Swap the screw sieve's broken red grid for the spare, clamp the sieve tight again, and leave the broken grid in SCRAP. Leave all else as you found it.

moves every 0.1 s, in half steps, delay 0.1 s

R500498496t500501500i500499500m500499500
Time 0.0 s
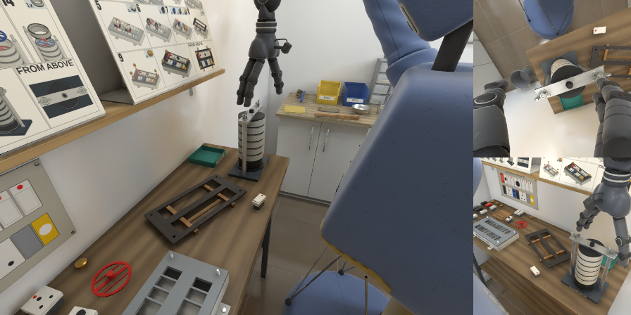C530 R520546440499600500429499430152t500408677i515590678m485590678e610447505

R498496493500492500500t500509500i500491500m500491500
R498492489500478500500t500512500i500488500m500488500
R496488481502462501500t500511500i500489500m500489500
R497488475503452499500t500509499i500490499m500490499
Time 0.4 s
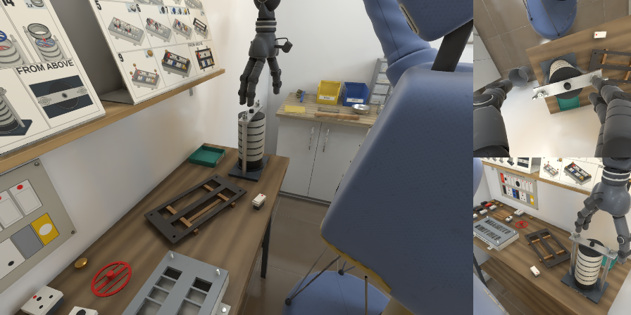C530 R520546439499600499437499423139t500418677i515580679m485580679e610447505

R496488473501448498500t500507500i500489500m500489500e497482475
R495490474501446498500t500506500i500489500m500489500
R497490475500446500500t500506500i500490500m500490500
R495494474500446500500t500507500i500496500m500496500
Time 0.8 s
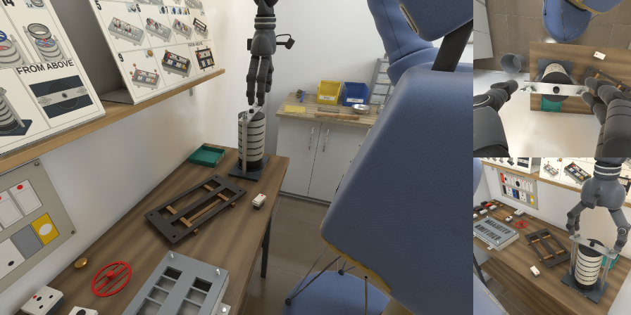C530 R519543434500600501471501404118t500427677i515568678m485568678e609443499

R495496474500448500500t500507500i500496500m500496500e496490483
R493498474500448500500t500499500e496488481
R494498472498446499500t500507501i500490500m500490500e496490483
R494498472498446499500t500503500i500499500m500499500e495492485
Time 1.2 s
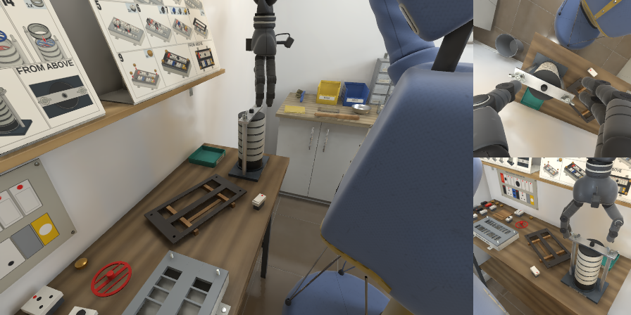C530 R518543429500600500510500400109t500432677i515563678m485563678e608440495

R495498474498446499500t500507500i500496500m500496500e495492485
R495496474500446500500t500500499i500504500m500504500
R494494472500446500500
R494494472500446500500
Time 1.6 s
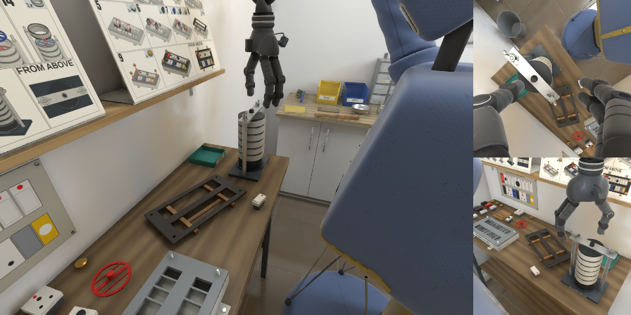C530 R516543424500600500548500412101t500437677i515560678m485560678e606438490

R495496474500448500500e498488478
R495496474500448500500e500488478
R494494472500446500500e500490478
R494494472500446500500e497490480
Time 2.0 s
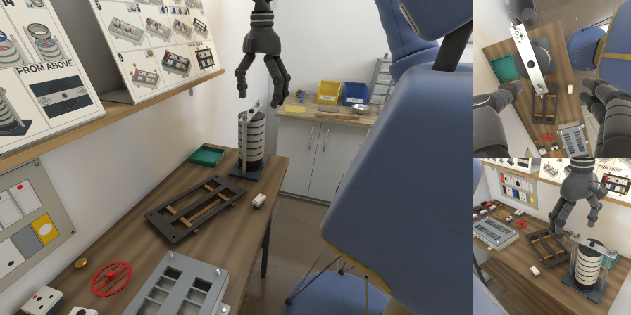C530 R515542419500600500578500437104t500436677i515562678m485562678e605435485

R494502476498456499500e495492485
R496512481498466499500
R498514489500480500500
R500506496
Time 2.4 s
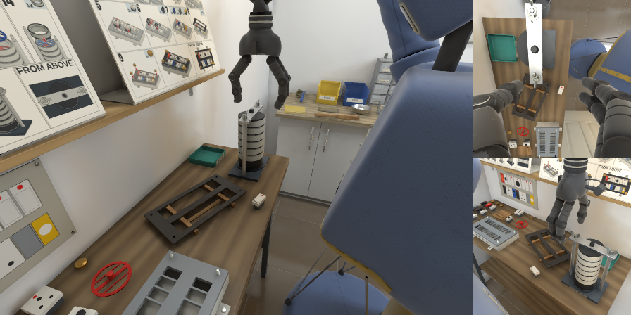C530 R514543415501600500593500463104t500436677i515562678m485562678e604433481

hold
hold
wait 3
R500498494
hold
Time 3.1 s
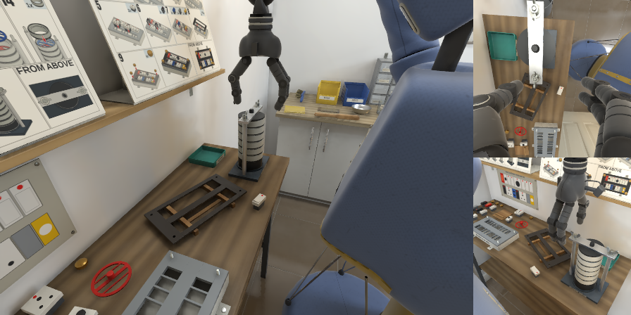C530 R514544415500600500593500464104t500436677i515562678m485562678e604433480

hold
hold
hold
R500498500 B499501501
R500498504 B499502502
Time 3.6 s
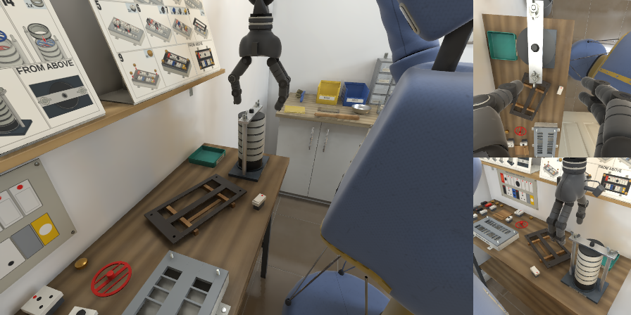C530 R514544415500600500593500464104t500436677i515562678m485562678e604433480

R503498508500502500500 B498503503
R503498514 B497504503
R504498519500502500500 B495505504
R505498521500502500500 B494506506
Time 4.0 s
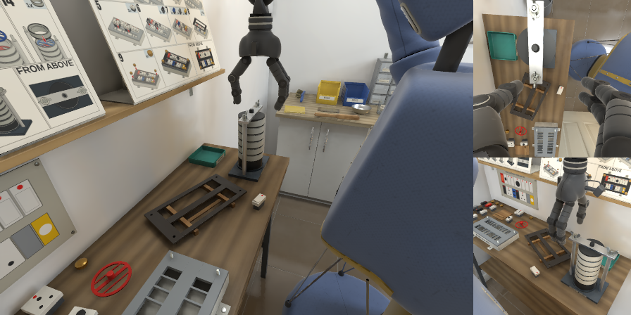C530 R514544415500600500593500464104t500436677i515562678m485562678e604433480

R506498524500502500500 B494507507
R506498528502504501500 B493508508
R507498533 B492508509
R510498536500504500500 B491509510
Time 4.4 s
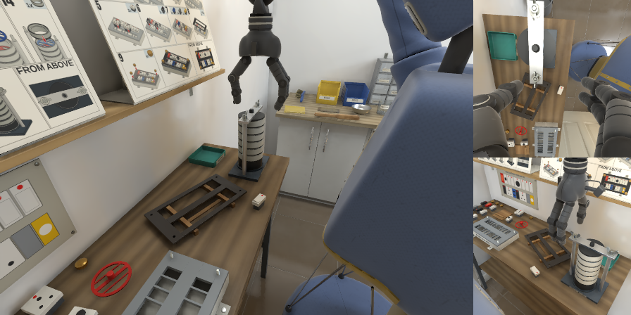C530 R514544415500600500593500464104t500436677i515562678m485562678e604434480

R511498539500504500500 B491511510
R509498542500504500500e528502517 B490512510
R507498542503504499500e529500513 B489511511
R511498543503506499500e527504519 B489512512
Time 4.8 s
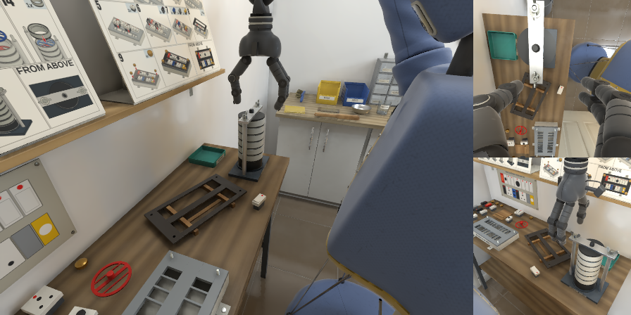C530 R514544415500600499593500464104t500436677i515562678m485562678e606435478

R512498547e527506523 B489512512
R511498549500504500500e529506524 B489513512
R512498547500506500500 B488513513
R512496547502506501500 B488513513
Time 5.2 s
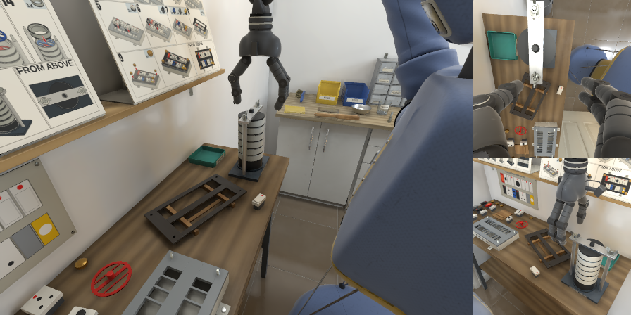C530 R514544415500600499593500464104t500436677i515562678m485562678e608436475

R512496547502506501500 B489512512
R512498547 B489513512
R511500549501504498500 B488513512
R509498544503506499500e525504512 B489512512
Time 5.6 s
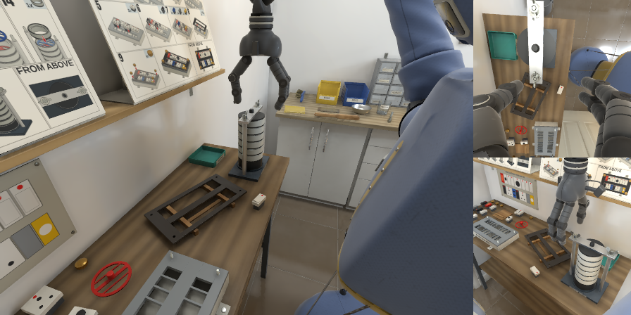C530 R514544415500600499593500464104t500436677i515562678m485562678e610438473

R510496540e528502511 B489511512
R511498543502504501500e528504515 B490511511
R510498540500504500500 B490511510
R509498538500504500500 B491511510
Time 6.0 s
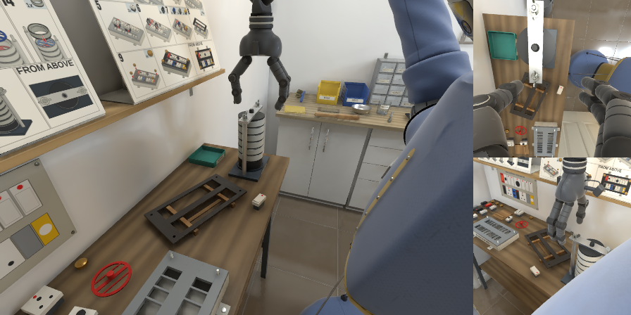C530 R514544415500600500593500464104t500436677i515562678m485562678e611439469

R507498533501504498500 B492509509
R506498528503504499500 B493508508
R507498526 B493508507
R508496523502502501500 B494507507
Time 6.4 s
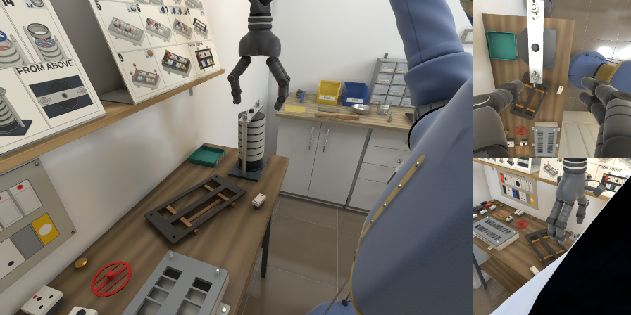C530 R514544415500600500593500464104t500436677i515562678m485562678e612440467

R506496517 B495505506
R502498516500502500500 B496504504
R502498511500502500500e509502504 B497504503
R502498505e508498501
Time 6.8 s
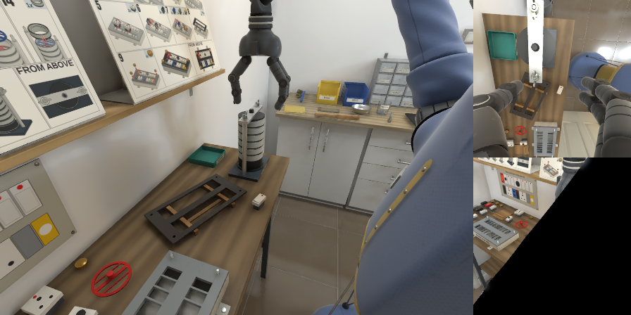C530 R514544415500600500593500464104t500436677i515562678m485562678e612441466

B499501501
hold
R501498498
hold
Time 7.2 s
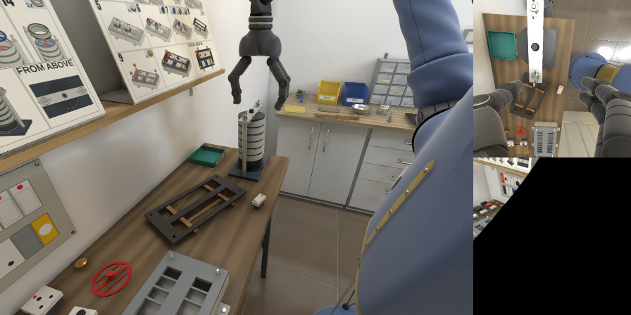C530 R514544414500600500593500464104t500436677i515562678m485562678e613440465

hold
R501522498
R503544499500498500500
R501546492
R501532481
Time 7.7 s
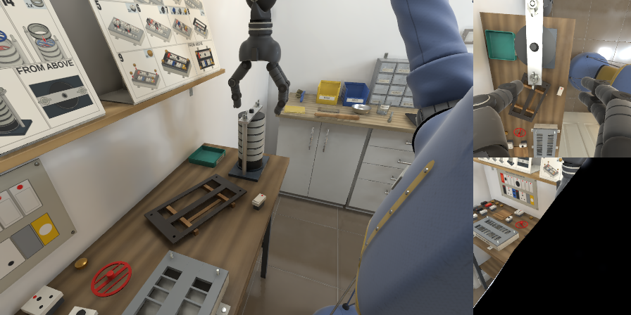C530 R514548415500600500594500465104t500436677i515562678m485562678e611442467

R503514469
R512504464e497498497
R523500468e509496499
R526498476
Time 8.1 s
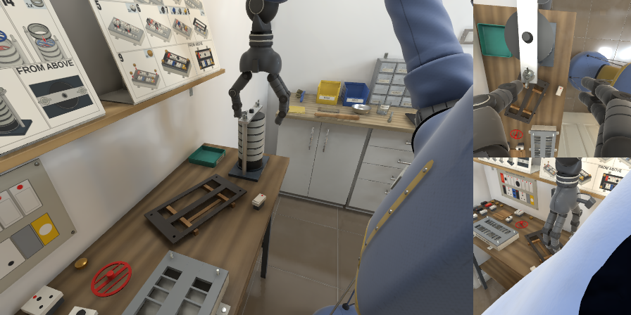C530 R515553410500600500594500465104t500436677i515562678m485562678e608443467

R520498486t500503500
hold
hold
Rt500503501
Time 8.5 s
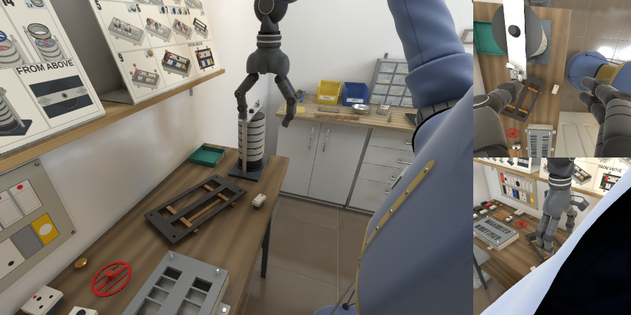C530 R519553407500600500594500465105t500434676i515562678m485562678e610443467

R503498497
R522498500t500503501
R540496507t500503500
R542496531t500504500
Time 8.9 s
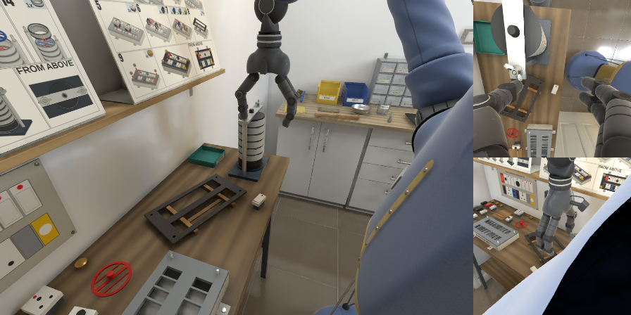C530 R520553407500600500594500465105t500435677i515562678m485562678e611443468

R524496554500500500500e546514526
R485498556e512510513
R451498539e475502497
R435498496t500497500
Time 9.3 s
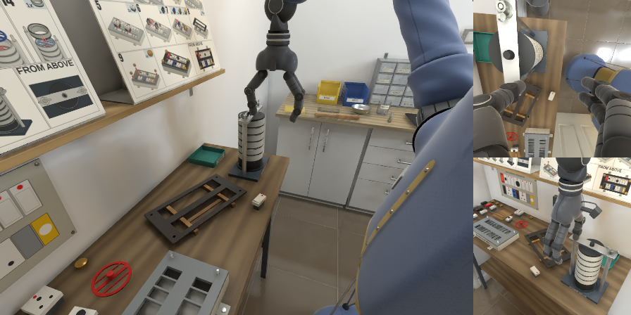C530 R524553416500600499594500466099t500440677i515562678m485562678e619445472

R446498457t500495500
R484498436t500494499
R525496435t500495499e498492489
R559496465
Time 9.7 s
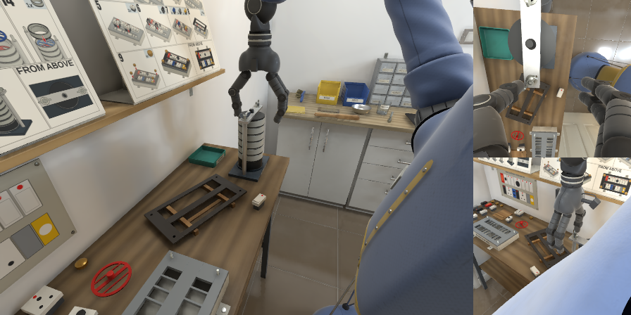C530 R514553412501600500594499465103t500436677i515562678m485562678e608444468

R568496503
R545498543t500503501
R508498563t500504501e535516526
R465498551t500503501e493506506
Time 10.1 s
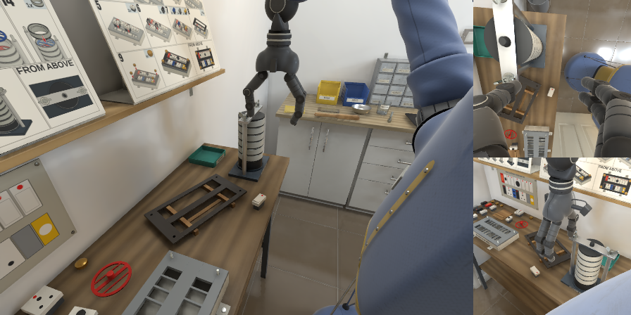C530 R525552411499600500594501466106t500433676i515562678m485562678e618445472

R437498518e458498488
R439498474e440492477
R462498442t500497499e450490474
R506496434t500497499e482492485
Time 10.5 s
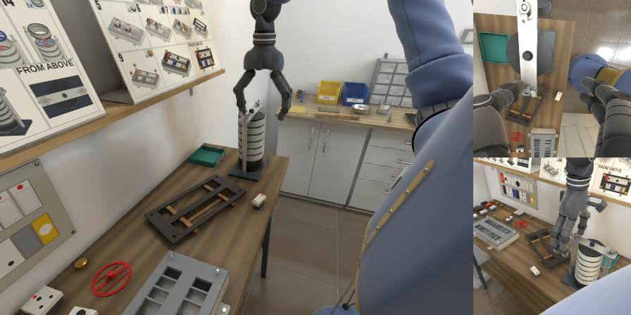C530 R516553417501600499594499465101t500439677i515562678m485562678e611445470

R546496449t500499499e516498502
R565496487e547506523
R558496527e560514534
R526498555t500503501e545518533
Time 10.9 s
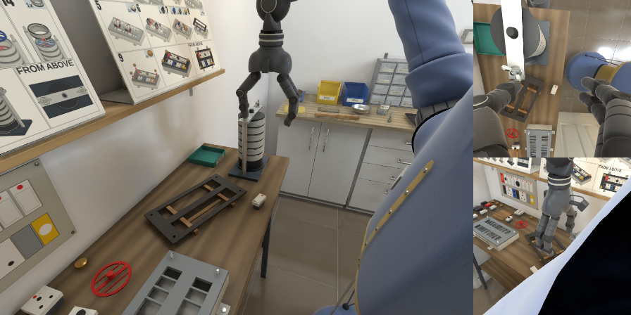C530 R522552407500600501594500465107t500433676i515562678m485562678e613443469

R487498561t500503501e515516521
R450498534e473506498
R434498498e447496482
R449498459e444490474
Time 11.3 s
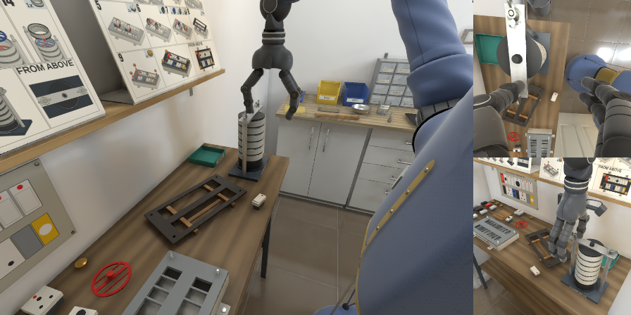C530 R521552418500600499594500466100t500440677i515562678m485562678e617446472

R480496434t500496500e461490478
R526496437e498494493
R558496462e532502510
R564496508t500501500e556512528
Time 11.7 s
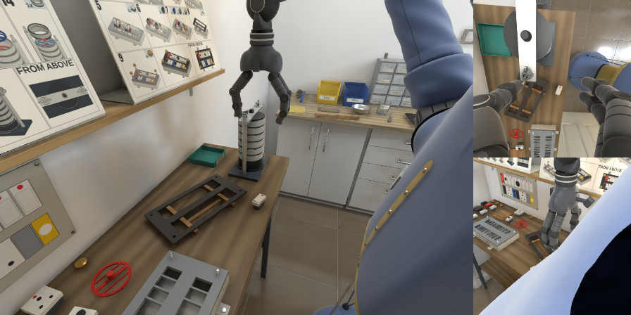C530 R516552408500600500594500465106t500434677i515562678m485562678e609443467

R548496542t500503500e559518536
R507498559e530516527
R468498554t500502500e494510510
R440498517e457500490
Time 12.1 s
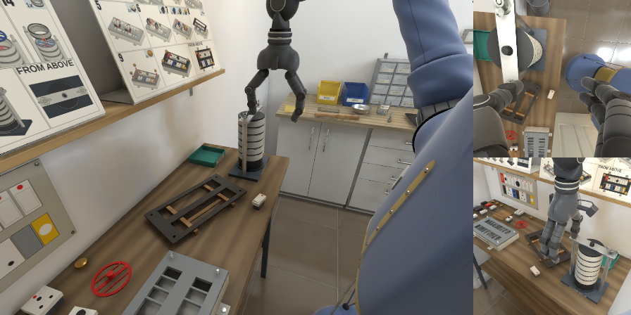C530 R525552415499600500594500466103t500437677i515562678m485562678e619446473

R438498478e440492477
R465498446t500497499e452488475
R503496432t500496499
R543496450
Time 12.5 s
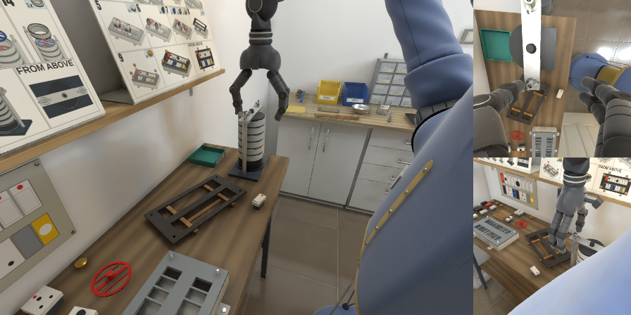C530 R515552414501600500594499465103t500437677i515562678m485562678e609444469

R565496482
R556498526t500502501e559514531
R538498558e561518532
R537498576e567524537
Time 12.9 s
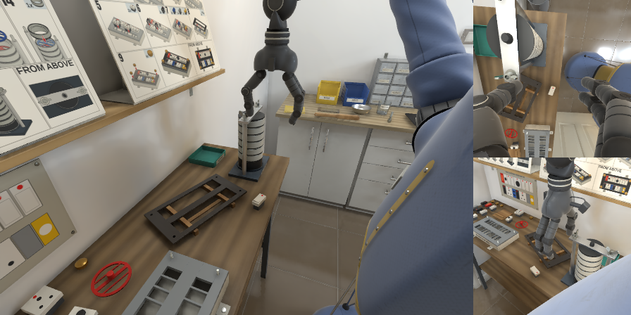C530 R525552410499600500594501465105t500435676i515562678m485562678e616445471

R547498585e577528540
R548500592e577530539
R538502594e566530534
R526502583e549526528
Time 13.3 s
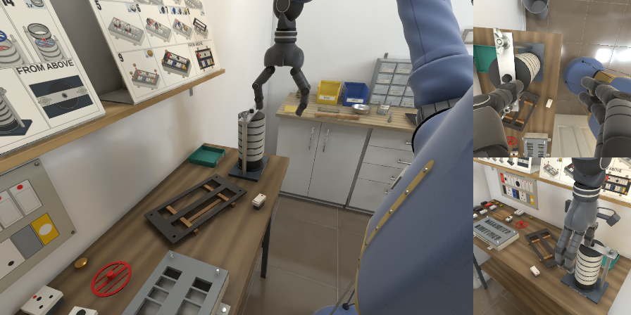C530 R533552428500600499594500465104t500436677i515562678m485562678e631450479

R518502569e535520520
R509502538
R502498511
hold
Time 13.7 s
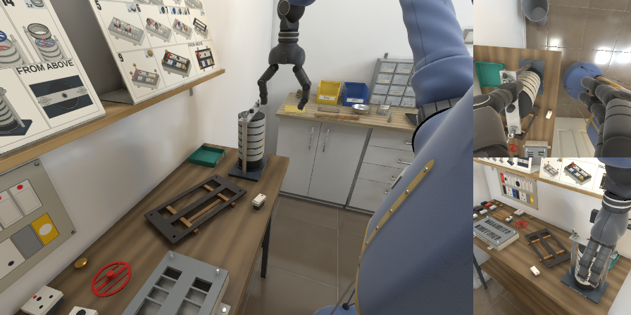C530 R538553442500600499594500465104t500436677i515562678m485562678e640455484

hold
R500498517
R496498537
R487498540
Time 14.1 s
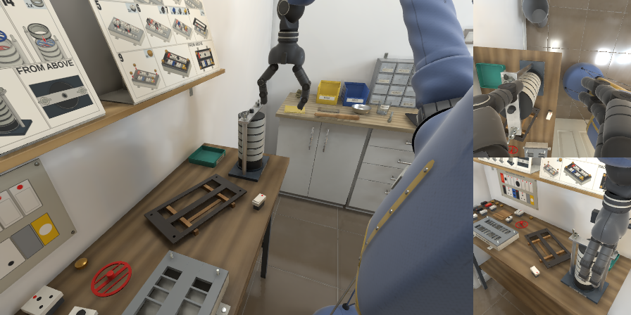C530 R537553444500600500594500465104t500436677i515562678m485562678e640454483

R473498526
R452496503
R441496481e442484484
R458498454t500496500e456482481
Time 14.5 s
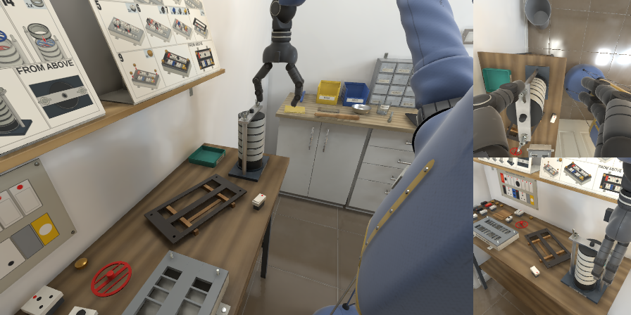C530 R532553450500600499594500465101t500439677i515562678m485562678e636455484

R491498434
R534496445t500497500
R562494473t500500499
R563496516
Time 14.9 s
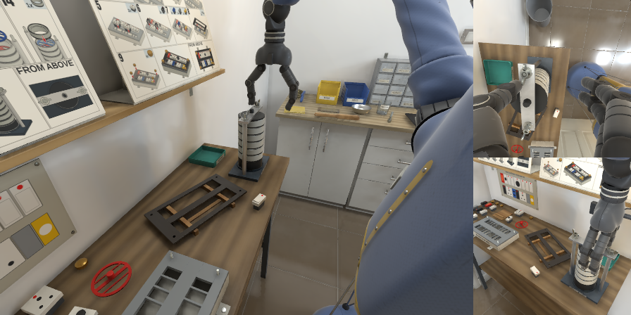C530 R529553440500600501594500465107t500433677i515562678m485562678e631452481

R541496548t500504500e554522521
R499498558t500505500e515512510
R460498547t500503500e476500501
R437498512
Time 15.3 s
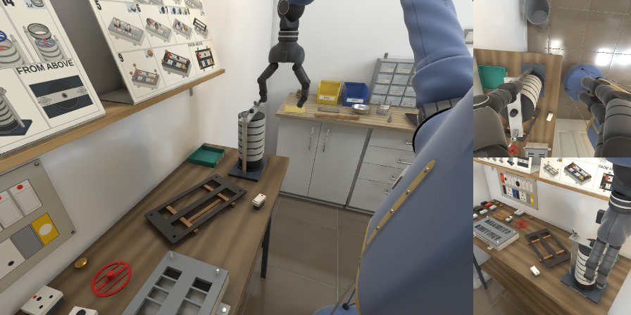C530 R537552447499600500594500466103t500437676i515562678m485562678e640455484

R437498474
R471498442t500496500
R509496433
R546494453t500498501e533502502
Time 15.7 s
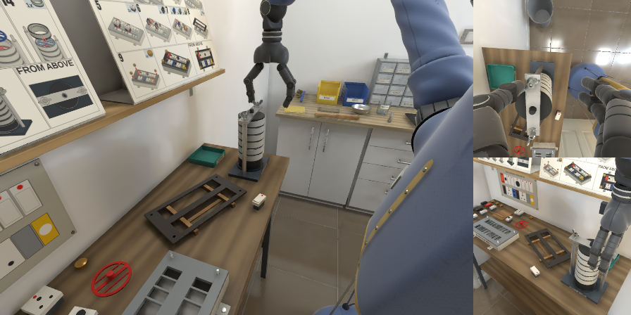C530 R526553445501600500594499465103t500437676i515562678m485562678e629453482

R565496487e560512512
R556498528t500503501e561522519
R528498556e541522520
R484498558t500504500
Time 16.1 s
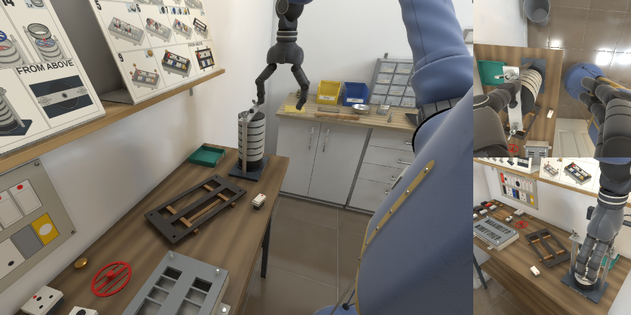C530 R537552441499600500594501466107t500433677i515562678m485562678e639454483

R449498538t500502500
R437498497t500499500
R445498459e443482482
R484496436t500496500
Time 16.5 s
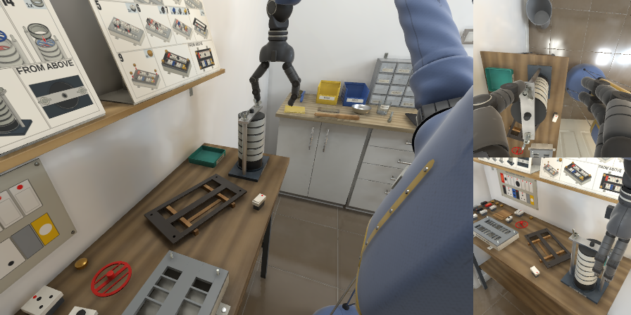C530 R529553450500600499594499465100t500440677i515562678m485562678e633455484

R525494437t500497499
R556494466t500499499
R565496504
R546498541t500503500e555522519
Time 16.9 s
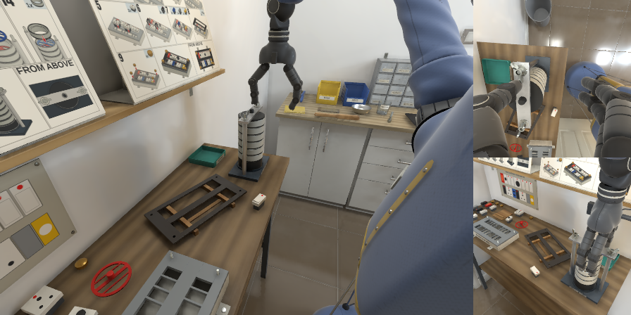C530 R532552439500600501594500465107t500433676i515562678m485562678e633452482

R512498558e529516513
R468498550t500503501e485504505
R441498524
R438498482t500498500
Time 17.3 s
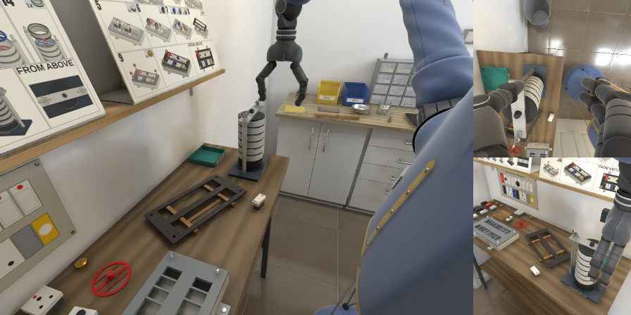C530 R535552449500600499594500466101t500439676i515562678m485562678e639456484

R458498447t500496500
R500496434t500496500e485490488
R538496442t500498500e525498497
R562494479
